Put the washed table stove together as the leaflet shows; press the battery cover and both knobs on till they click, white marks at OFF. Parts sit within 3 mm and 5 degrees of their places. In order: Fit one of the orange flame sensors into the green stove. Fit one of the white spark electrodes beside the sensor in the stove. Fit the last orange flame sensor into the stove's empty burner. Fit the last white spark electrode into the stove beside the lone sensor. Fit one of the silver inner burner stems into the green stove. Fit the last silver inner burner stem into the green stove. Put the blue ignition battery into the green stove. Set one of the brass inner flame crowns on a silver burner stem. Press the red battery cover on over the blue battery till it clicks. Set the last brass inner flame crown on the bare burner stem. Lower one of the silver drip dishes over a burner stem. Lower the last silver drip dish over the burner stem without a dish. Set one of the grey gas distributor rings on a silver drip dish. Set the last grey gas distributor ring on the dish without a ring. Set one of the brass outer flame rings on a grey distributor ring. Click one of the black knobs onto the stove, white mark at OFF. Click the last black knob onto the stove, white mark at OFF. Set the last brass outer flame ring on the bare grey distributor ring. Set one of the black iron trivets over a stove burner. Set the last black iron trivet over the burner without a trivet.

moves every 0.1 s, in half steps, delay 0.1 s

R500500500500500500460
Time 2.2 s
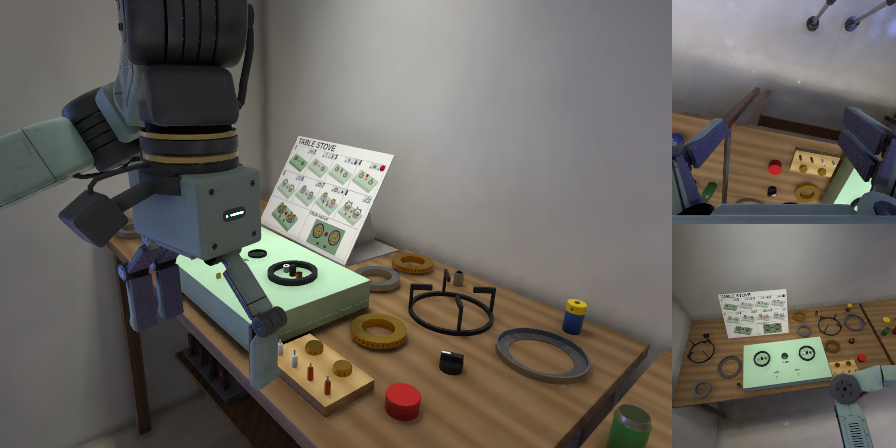C518 R473556322500600500421500562120e426521395

R504504509500492500460
R510510522500482500460
R518520543500466500500
R525528558500452500500
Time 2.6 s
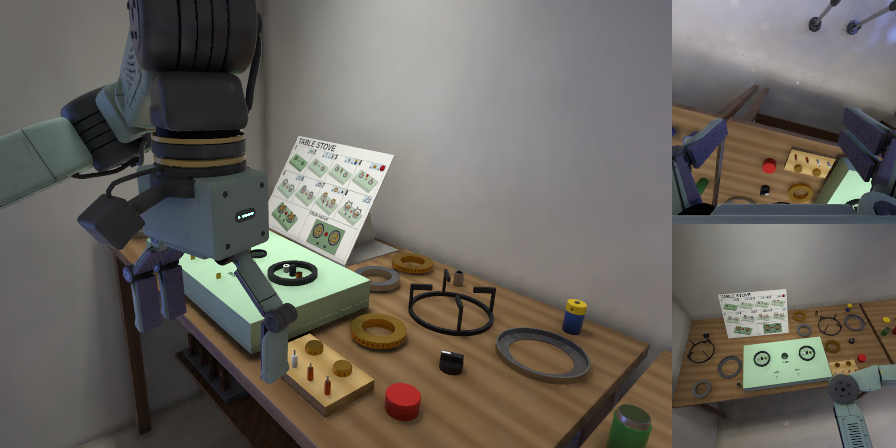C518 R474557325500600500416500555120e425522396

R530534576500440500500
R537540591500430500460
R541544598500422498460
R541546600500420498460
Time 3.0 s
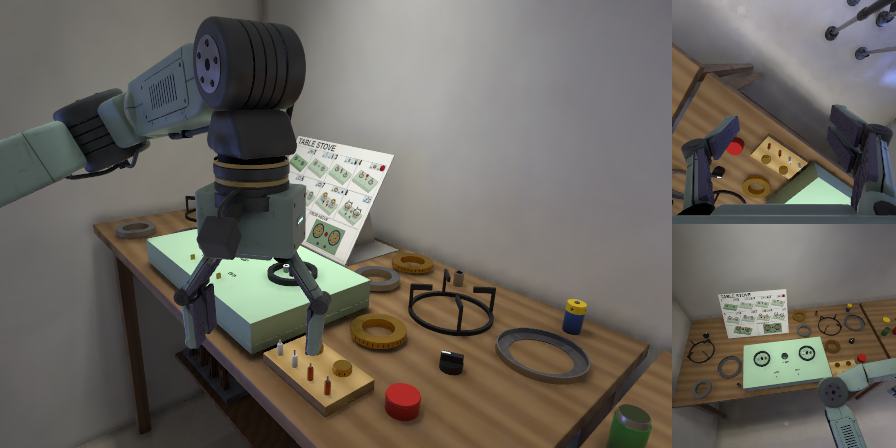C518 R481565342499600500401499511095e419523402

R541544598502420500460
R540544596500422500460
R540544594502424498460
R538546593502426498460
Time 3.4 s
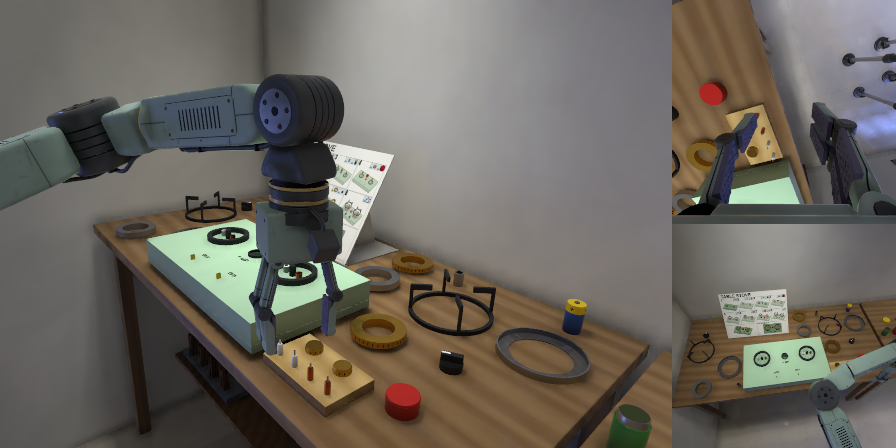C518 R490575362500600499411499455058e413526407

R533542577502436500468
R525538558500450500500
R517526536500468498500
R508516519502482498500
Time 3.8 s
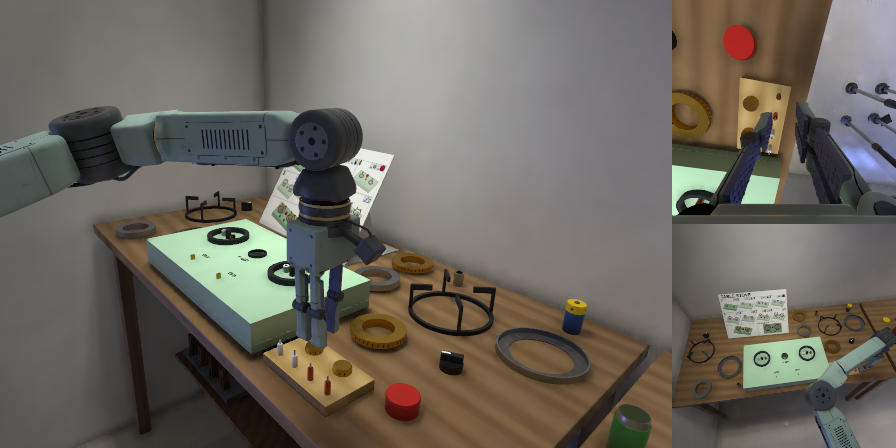C518 R496584378500600499439499420022e412530409

R503506506502492500500
R500504500
hold
hold
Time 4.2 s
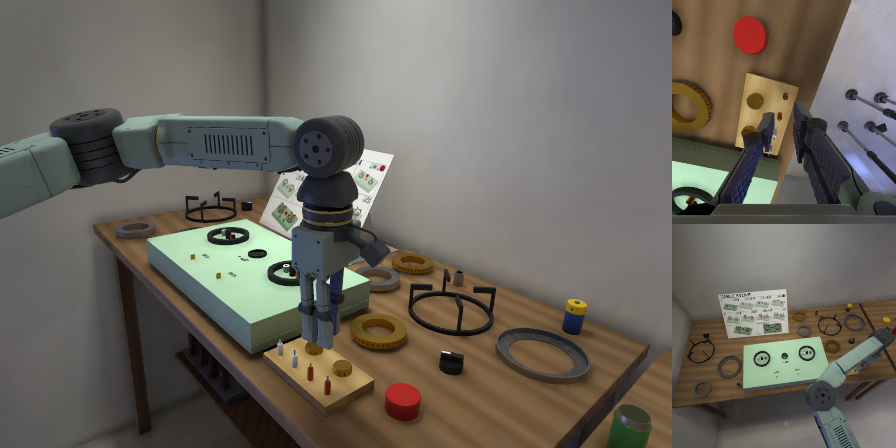C518 R496585378500600500442500418022e412530409

R500504498
R500524498
R500550498
R500564498
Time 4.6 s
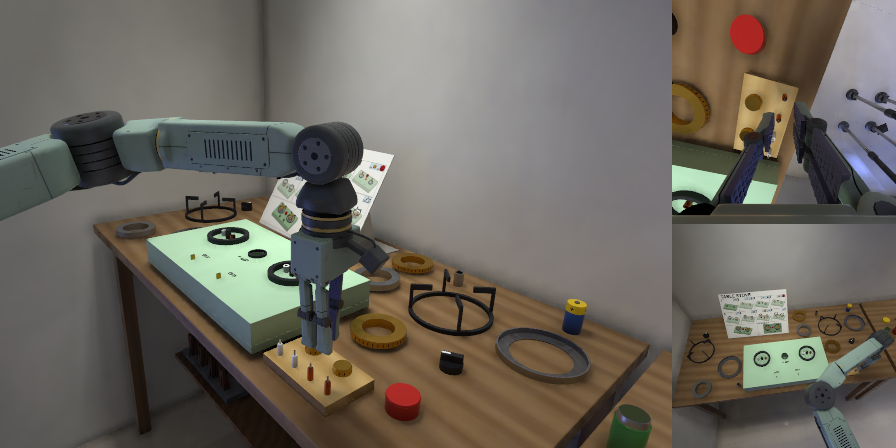C518 R496588378500600500442500418022e412531410

R500562498
R502544498
R500532498
R500524500
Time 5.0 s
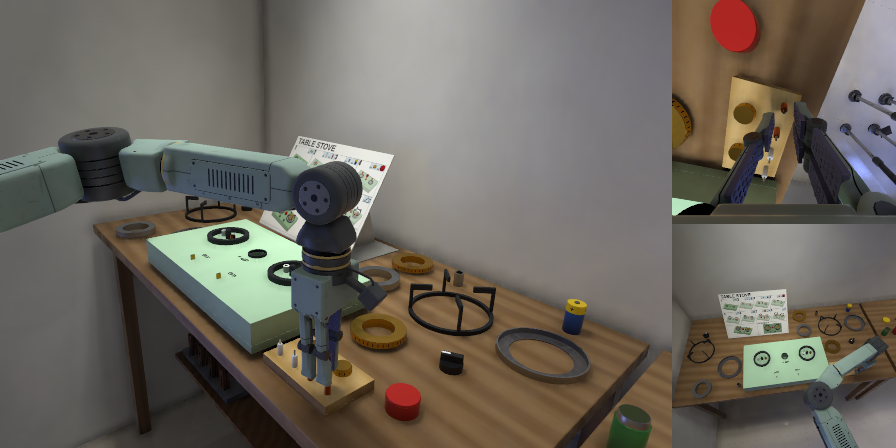C518 R496599378500600500442500418022e412537411

R500524500
R500518500
R500510500
hold
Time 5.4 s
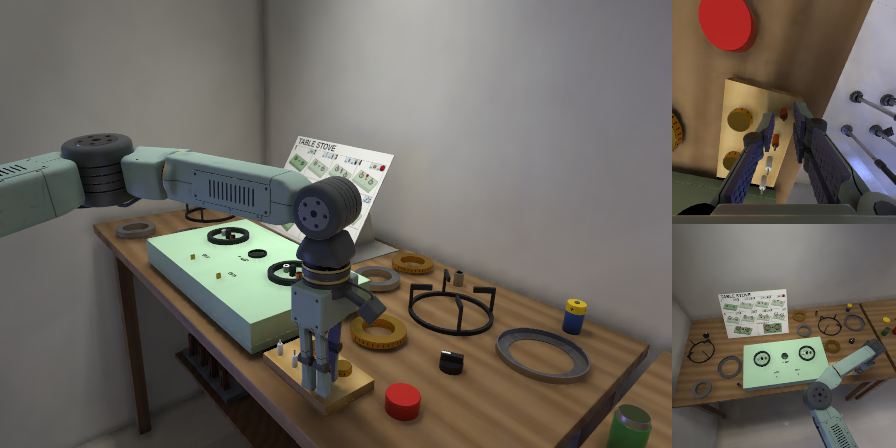C518 R496604378500600500442500418022e412539411

R500502500
hold
R500500500
R500500500500500500486
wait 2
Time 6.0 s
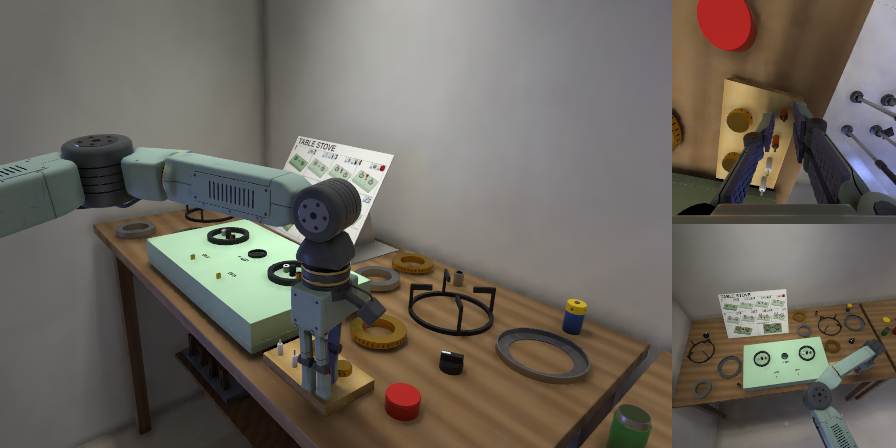C518 R496604378500600500442500418020e412539411

hold
hold
R500500500500500500497
hold
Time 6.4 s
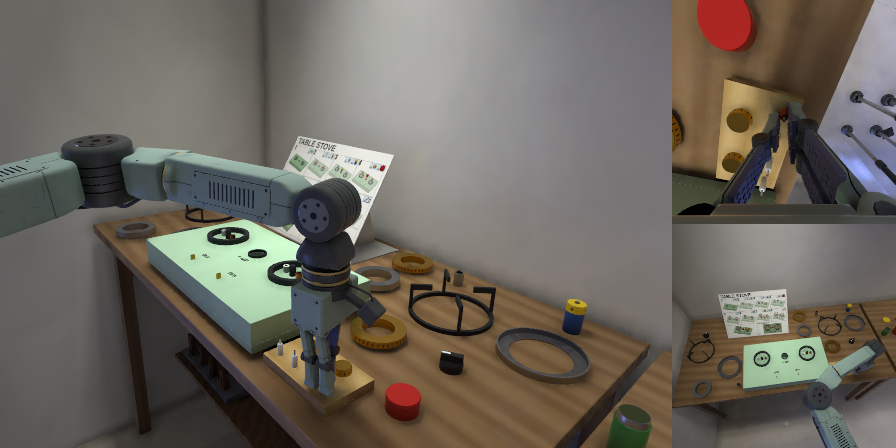C518 R496604378500600500442500418008e412539411

hold
R500496500
R500482500
R498466502
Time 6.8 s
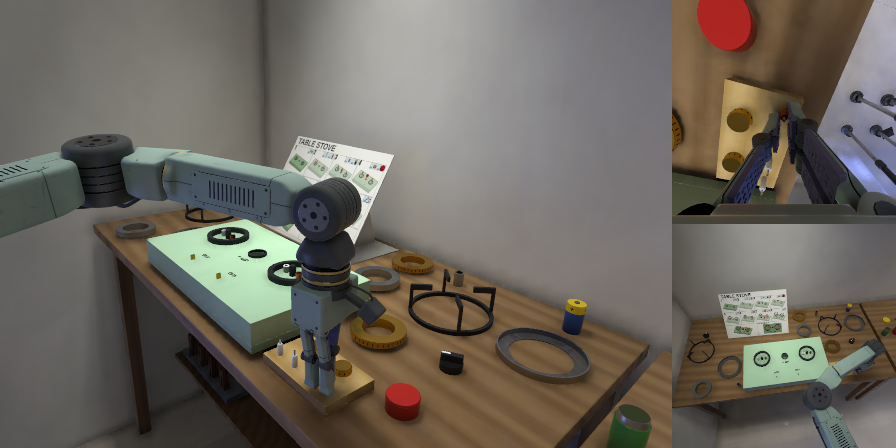C518 R496604378500600500442500418008e412539411

R493446507500504500500
R483434515500506500500
R463430533500508500500
R447436553500510500500
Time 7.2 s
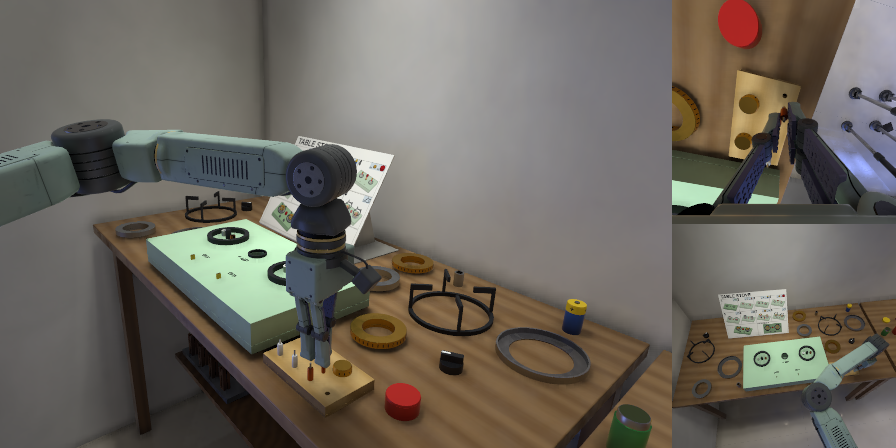C518 R492590381500600500439500421008e407532412

R433448567500510500500
R428464572500510500500e418494531
R424474575500510502500
R421480578498510502500
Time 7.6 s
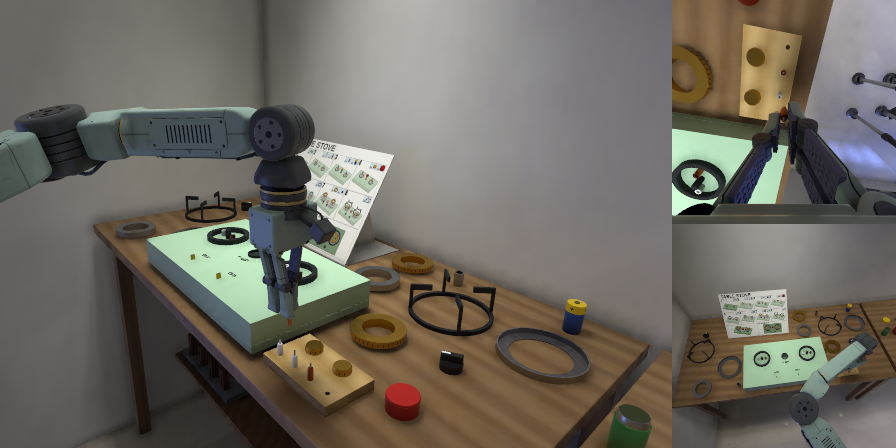C518 R478581396501600500433501425008e390530419

R423482575498508502500
R423482575500508502500
R423484577500510502500
R423484577500510500500
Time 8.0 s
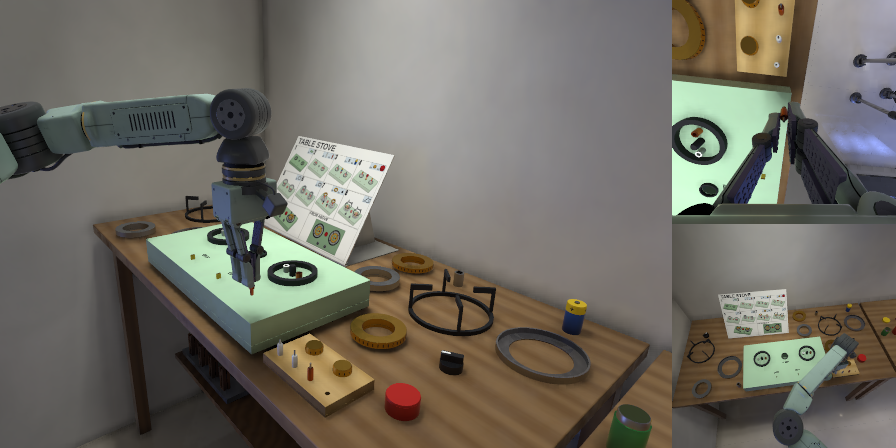C518 R463578410500600500429500429008e377529421

R426486573500510500500
R431490568500508502500
R444496557500506502500
R457502545500506502500
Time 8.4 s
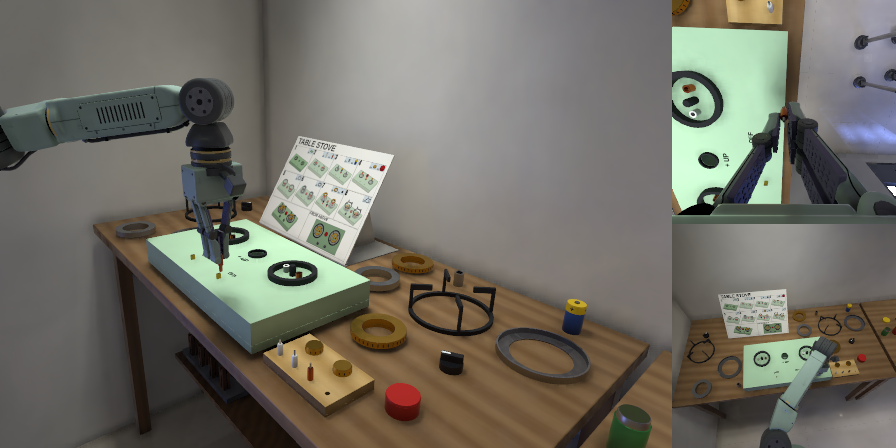C518 R447575426501600499424500435008e358531422

R474506525
R488506510
R496504503
hold
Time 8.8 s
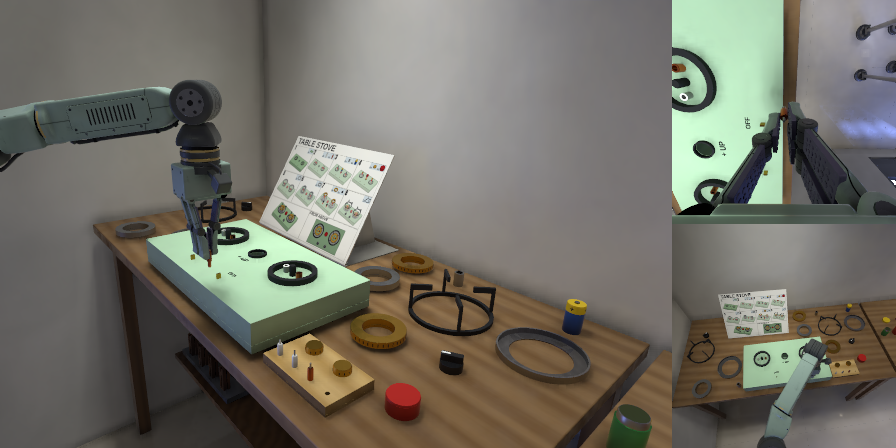C518 R443576430500600500423500436008e355531422

hold
B501500500
B507496500
B519489500
B533481500
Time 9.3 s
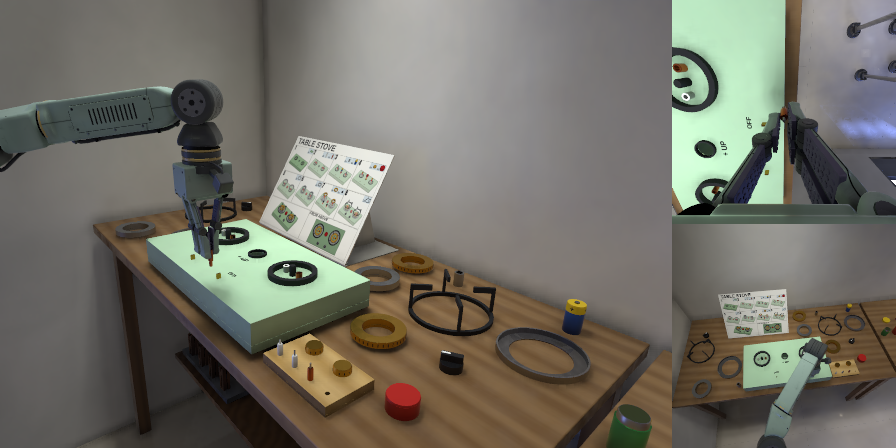C518 R445576431500600500423500436008e356531422

B544475499
B550472499
B552471500
B549472500
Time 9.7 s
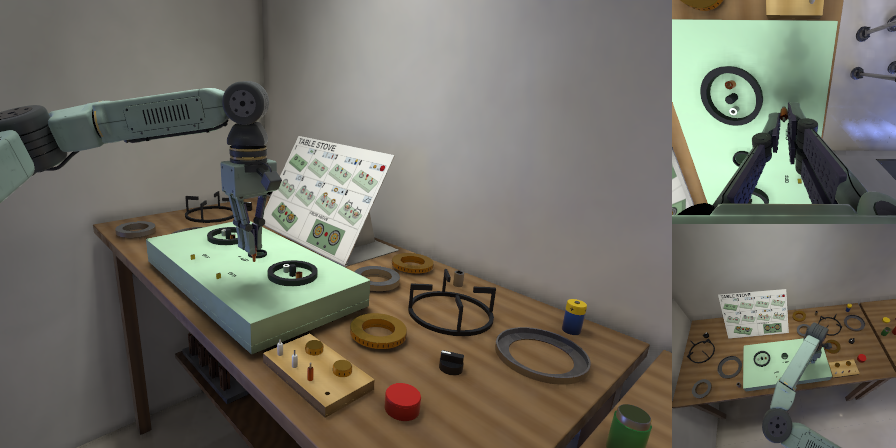C518 R465576438500600500423500436008e373531429

B542476500
B531483500
B517491500
hold
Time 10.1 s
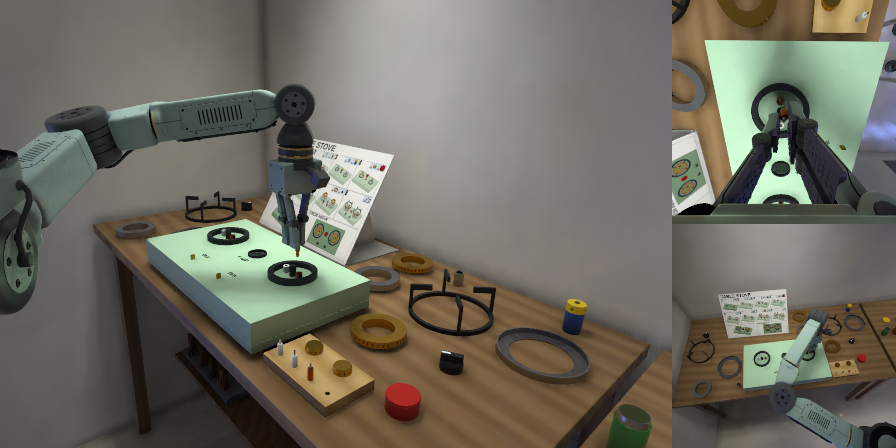C518 R482577446499600499423499436008e393531437

R498496498502500498500
hold
hold
hold
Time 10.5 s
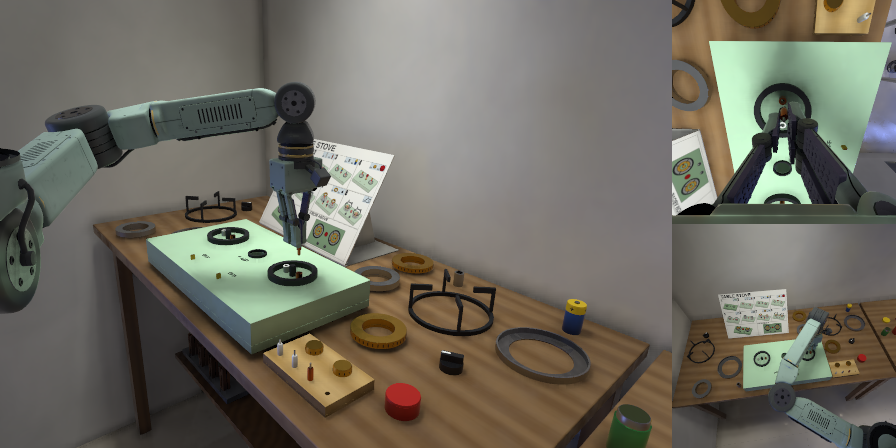C518 R482576446500600500423500436008e393531438

hold
hold
R500514502
R499528504
R499536504
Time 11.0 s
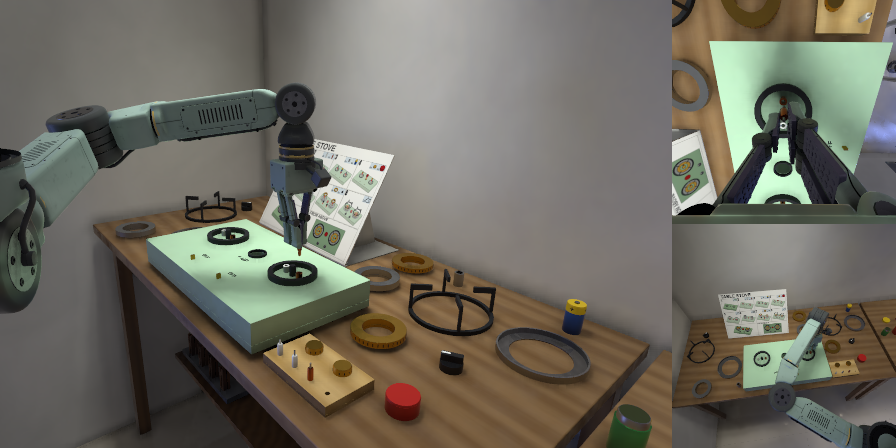C518 R482578446500600500423500436008e393533438

R501534504
R500526502
R500514500
R500510500
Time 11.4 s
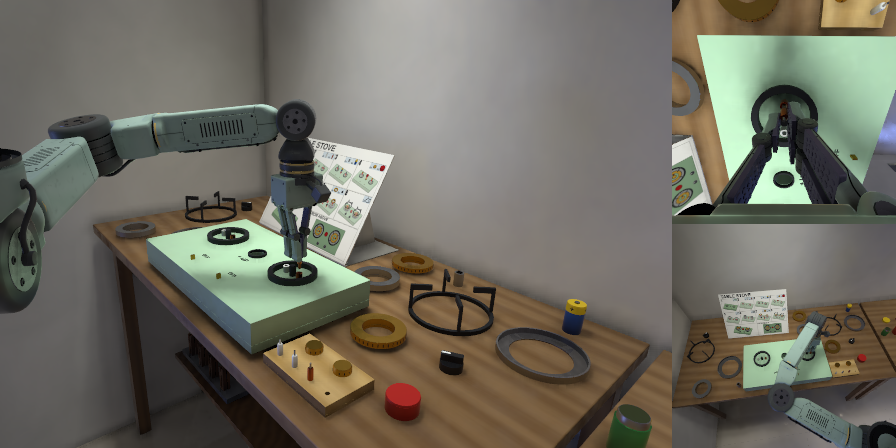C518 R482584447500600500423500436008e393535439

R500512500
R500514500
R500514500
R500510500
